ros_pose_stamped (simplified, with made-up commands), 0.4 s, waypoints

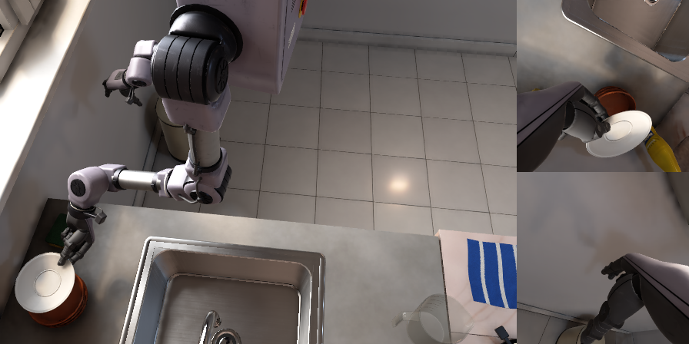R 509 -170 919, 7 -17 -98, 99 -10 9, 96, tips 15 -12 123, 26 105 124, 5 106 125, -16 106 122, -40 102 103. L 383 436 1011, 33 92 -23, 10 21 97, 0, tips 15 -43 123, 21 -55 124, 5 -55 124, -12 -43 56, -28 -41 50. Base. Camera -192 678 2104, 13 -49 -86, -97 -26 0
right_pose: {position: {x: 0.5090, y: -0.1701, z: 0.9190}, orientation: {x: 0.743, y: 0.664, z: -0.028, w: 0.087}}
right_gripper: {position: 0.0960}
right_thumb: {thumb_x: 0.0150, thumb_y: -0.0120, thumb_z: 0.1231}
right_index: {index_x: 0.0259, index_y: 0.1054, index_z: 0.1244}
right_middle: {middle_x: 0.0050, middle_y: 0.1063, middle_z: 0.1253}
right_ring: {ring_x: -0.0161, ring_y: 0.1062, ring_z: 0.1217}
right_little: {little_x: -0.0397, little_y: 0.1020, little_z: 0.1032}
left_pose: {position: {x: 0.3825, y: 0.4364, z: 1.0109}, orientation: {x: 0.143, y: 0.770, z: 0.613, w: 0.102}}
left_gripper: {position: 0.0000}
left_thumb: {thumb_x: 0.0152, thumb_y: -0.0428, thumb_z: 0.1232}
left_index: {index_x: 0.0212, index_y: -0.0549, index_z: 0.1239}
left_middle: {middle_x: 0.0050, middle_y: -0.0551, middle_z: 0.1237}
left_ring: {ring_x: -0.0118, ring_y: -0.0429, ring_z: 0.0561}
left_little: {little_x: -0.0279, little_y: -0.0406, little_z: 0.0505}
base: {forward: 0.0000, left: 0.0000, turn_left: 0.000}

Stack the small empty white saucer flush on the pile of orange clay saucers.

right_pose: {position: {x: 0.5094, y: -0.1693, z: 0.9191}, orientation: {x: 0.743, y: 0.664, z: -0.027, w: 0.087}}
left_pose: {position: {x: 0.3876, y: 0.4591, z: 0.9712}, orientation: {x: 0.138, y: 0.769, z: 0.614, w: 0.108}}
left_thumb: {thumb_x: 0.0198, thumb_y: -0.0677, thumb_z: 0.1103}
left_index: {index_x: 0.0201, index_y: -0.0429, index_z: 0.1185}
left_middle: {middle_x: 0.0050, middle_y: -0.0479, middle_z: 0.1206}
left_ring: {ring_x: -0.0116, ring_y: -0.0421, ring_z: 0.0560}
left_little: {little_x: -0.0276, little_y: -0.0407, little_z: 0.0504}
base: {forward: 0.0001, left: 0.0001, turn_left: 0.000}
